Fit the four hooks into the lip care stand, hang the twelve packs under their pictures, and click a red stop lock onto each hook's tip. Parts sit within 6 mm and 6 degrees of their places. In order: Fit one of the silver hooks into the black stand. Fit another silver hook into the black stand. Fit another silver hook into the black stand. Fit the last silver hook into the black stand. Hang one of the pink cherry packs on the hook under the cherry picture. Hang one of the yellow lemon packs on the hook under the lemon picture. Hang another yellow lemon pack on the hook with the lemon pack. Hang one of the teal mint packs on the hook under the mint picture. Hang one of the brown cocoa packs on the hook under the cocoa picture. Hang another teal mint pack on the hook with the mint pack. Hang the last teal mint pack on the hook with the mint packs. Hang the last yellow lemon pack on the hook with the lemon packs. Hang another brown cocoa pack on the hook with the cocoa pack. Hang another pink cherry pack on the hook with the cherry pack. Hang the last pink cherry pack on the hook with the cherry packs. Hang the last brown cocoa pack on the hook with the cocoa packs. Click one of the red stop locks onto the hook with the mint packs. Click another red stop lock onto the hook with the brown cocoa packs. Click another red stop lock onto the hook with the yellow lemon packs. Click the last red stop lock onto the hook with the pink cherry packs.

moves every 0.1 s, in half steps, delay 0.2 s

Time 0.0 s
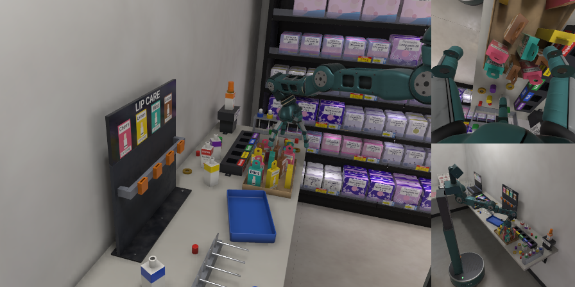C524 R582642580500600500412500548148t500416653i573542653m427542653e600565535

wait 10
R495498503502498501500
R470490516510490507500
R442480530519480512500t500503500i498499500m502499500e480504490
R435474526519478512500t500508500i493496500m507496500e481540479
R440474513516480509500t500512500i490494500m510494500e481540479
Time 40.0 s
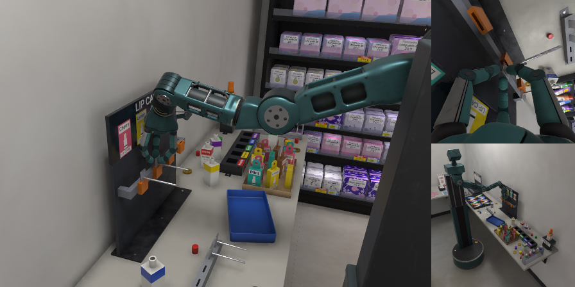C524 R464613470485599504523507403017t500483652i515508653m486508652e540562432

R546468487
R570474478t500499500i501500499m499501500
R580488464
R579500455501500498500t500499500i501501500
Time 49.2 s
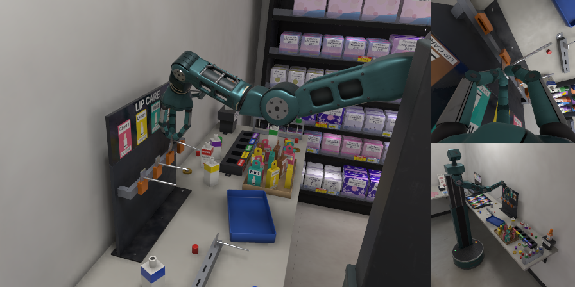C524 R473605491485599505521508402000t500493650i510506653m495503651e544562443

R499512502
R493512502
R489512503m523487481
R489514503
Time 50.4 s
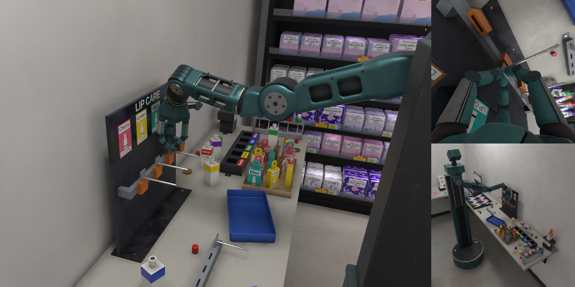C524 R471613492485599505520508402000t500493650i510506653m495503651e543559444

Rt500516490i471483478m524486480
Rt500517489i470483477m525486479
Rt500511493i477487484m518490486
Rt500500499i492495494m503498496
Rt500491502i503502499m492504500
Rt500490503i504502500m491505501
Rt500491503m491505502
Rt500497501
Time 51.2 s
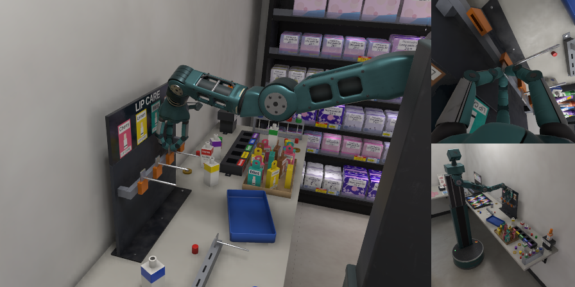C524 R471614492485599505520508402008t500488651i512507652m491505651e543559444

R502500501m499501501
Rt500501499
Rm501499500
Rt500501500
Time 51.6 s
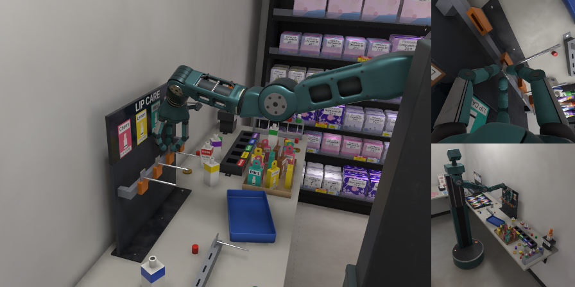C524 R471614492485599505520508402017t500483652i514508652m485509653e543559444

R500498500
R500492500
R502484501
R507472498
R519468493
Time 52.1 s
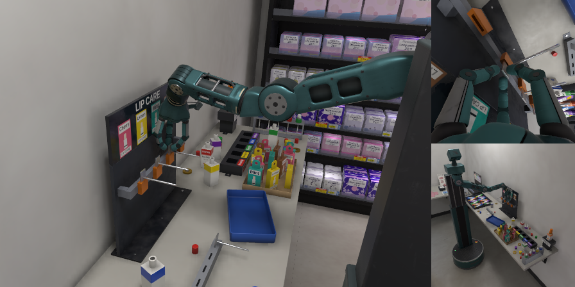C524 R471612492485599505520508402017t500484653i514508652m485508653e543559444

R544468486
R569476480t500498500i502501500m499501500
R578488464
R576500450499500497500
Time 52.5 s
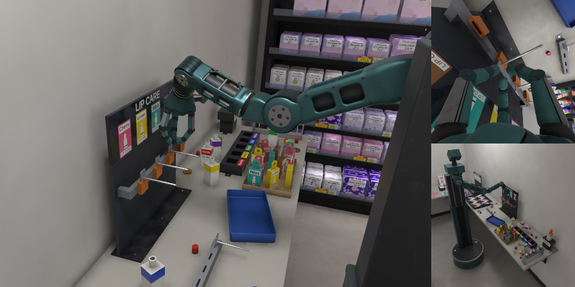C524 R479606489484599505520508402017t500483653i515508652m485508653e549570442

R570512436
R562522427499498496500
R557536419497498495500
R551544415497500495500
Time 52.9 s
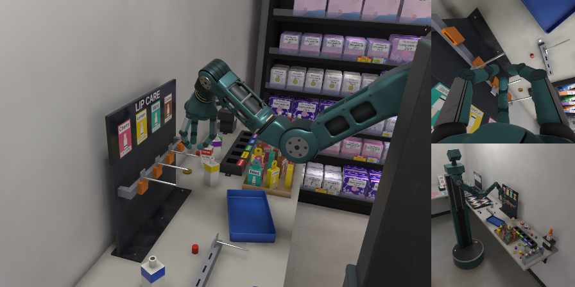C524 R494607477485599505521508403020t500482653i516509652m484509653e559585434

R547552416498500493500
R542558419498498493500
R536564425
R527570433499498496500
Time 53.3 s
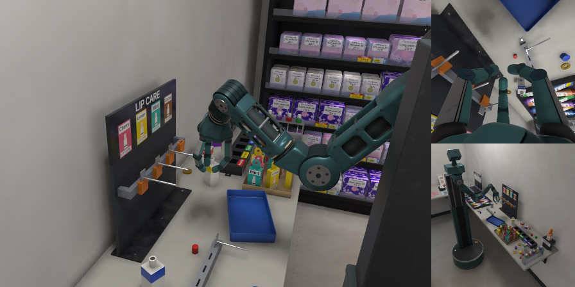C524 R505618459489599504522506403020t500482653i516509652m484509653e569595423

R521576446
R516580457499500497500
R510584476
R502584492
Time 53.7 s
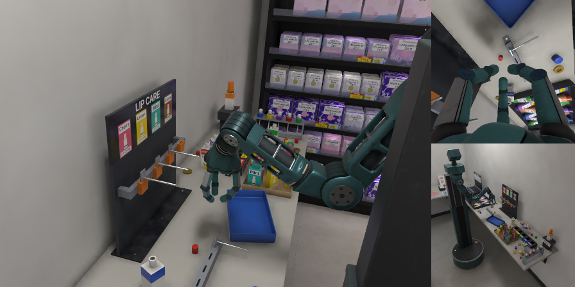C524 R509632448491600504523506403020t500482653i516509652m484509653e577600418

R500574500
R500560500
R500542500
R500528500
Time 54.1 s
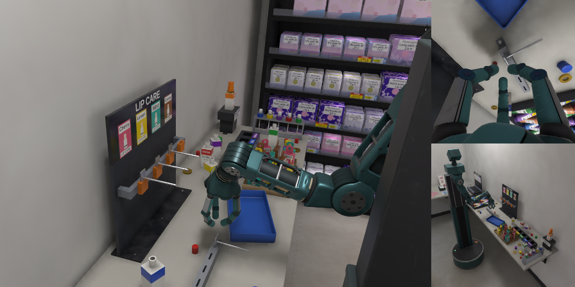C524 R510650445491600503522505403020t500482653i516509652m484509653e583603416

R500514500
hold
hold
hold
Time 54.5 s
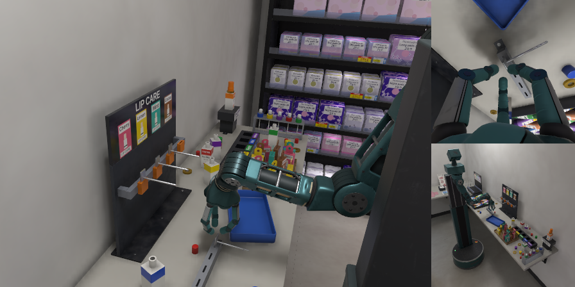C524 R510654445491600503523505403020t500482653i516509652m484509653e584603416

hold
R500512500498498499500
R500526500
R500532500
R500528500
R500518500
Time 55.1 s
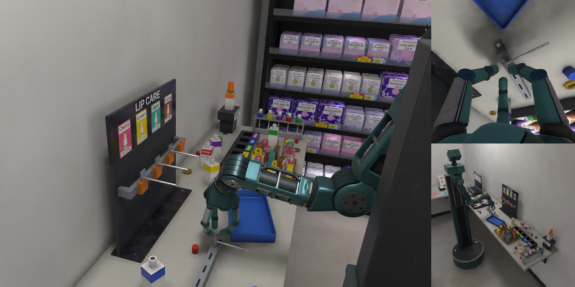C524 R510656445491600502523504403020t500482653i516509652m484509653e584603416

R500510500
hold
R500500500501500498500
R500500500t500503500i498499500m503498500
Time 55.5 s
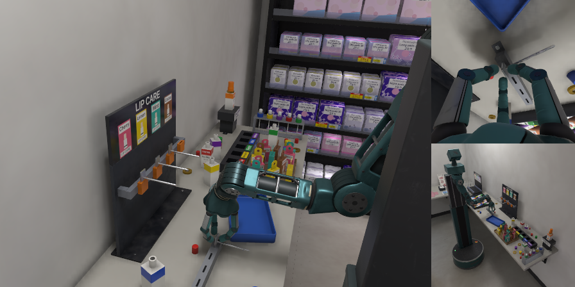C524 R510661445491600502523504403020t500482653i516509652m484509653e584603416

Rt500505500i496497500m505497500
Rt500505500m505497500
Rt500505500i495497500m505497500
Rt500505500i495497500m506497500
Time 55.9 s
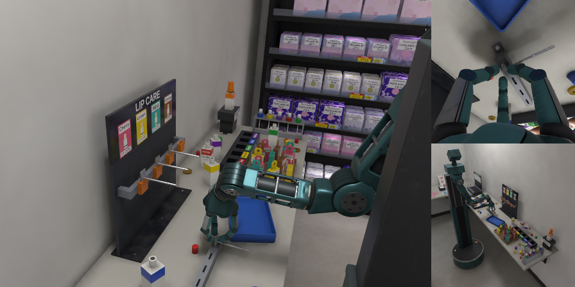C524 R510661445492600502523504403015t500485653i514508653m487508653e583603416

Rt500505500i495497500m506497499
Rt500501500i498499499m503498499
Rt500511494i484491490m515491490
Rt500521486i472484477m527485478
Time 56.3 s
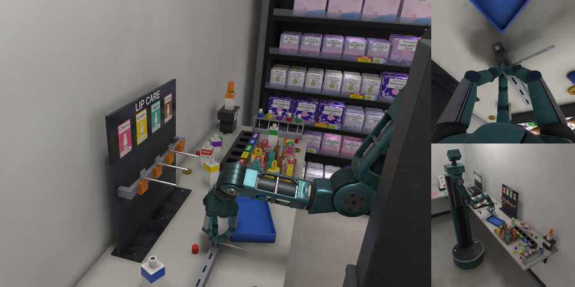C524 R510661445492600502523504403005t500490653i511506654m492505654e583603416

Rt500527480i464479467m533481468
Rt500524482m532482470
Rm531483471
Rt500524483i466480469m531482470
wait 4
R501494498
hold
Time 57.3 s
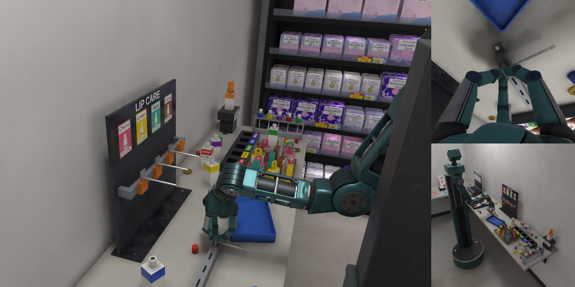C524 R510661445492600502523504403000t500494650i510506652m495503651e583603416

hold
hold
R502494501
R502486501
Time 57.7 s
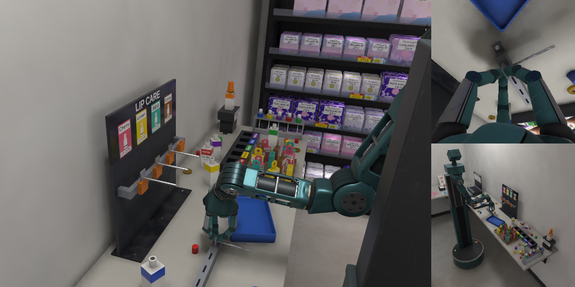C524 R510661445492600502523504403000t500494650i510506652m495503651e583603416

R500472500
R500460500
R500442500
R500426500
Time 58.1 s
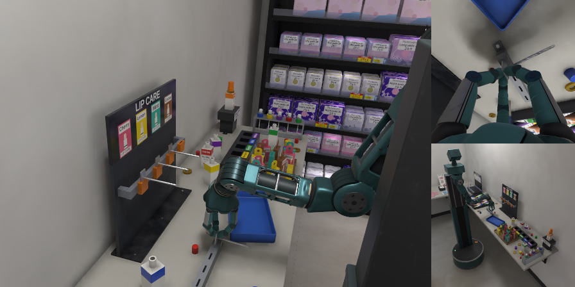C524 R510655445492600502523504403000t500494650i510506652m495503651e583603416

R498414499
R496410501
R481406509500500500500
R462402515499500502500
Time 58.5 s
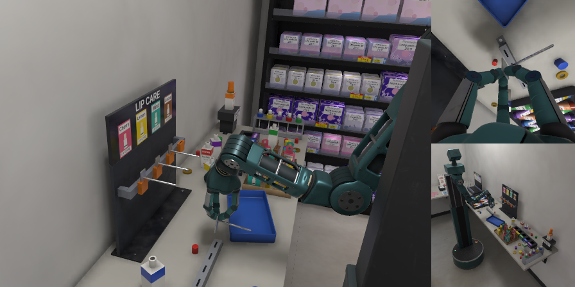C524 R509640445492600502523504403000t500494650i510506652m495503651e582602416

R447404521
R437410527499500502500
R430418531
R427422534499500504500
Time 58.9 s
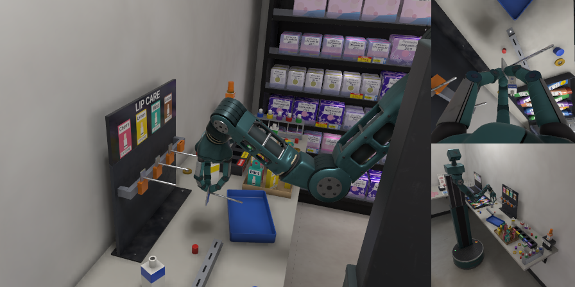C524 R499618450490600502523504403000t500494650i510506652m495503651e565593420

R427426540
R427430546501500504500
R427438553503500505500
R432448556503500505500
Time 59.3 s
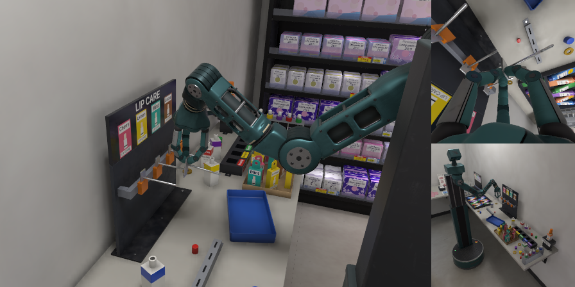C524 R485604457489599501523504403000t500494650i510506652m495503651e553582425

R444460552503500505500
R457470543
R476484524503500503500
R493494508
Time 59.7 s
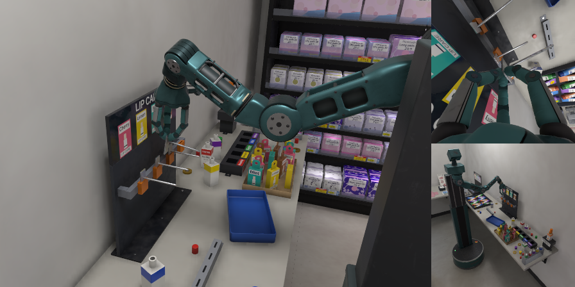C524 R472594468486599503523506403000t500494650i510506652m495503651e542566431

hold
hold
hold
hold
